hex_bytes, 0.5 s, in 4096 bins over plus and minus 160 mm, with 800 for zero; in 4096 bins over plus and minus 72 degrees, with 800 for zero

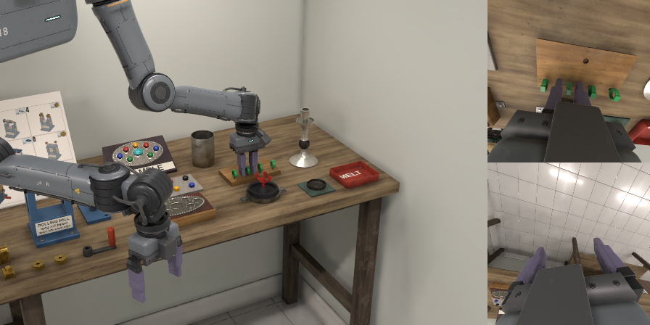R -178 844 1122, 0 100 0, -61 0 -79, 94. L 6 973 1847, 1 100 0, 90 -1 44, 26. Base. Camera 1009, 0 46 89, 100 1 0

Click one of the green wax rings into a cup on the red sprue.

800800800800800800000800800800800800800FFD800800800
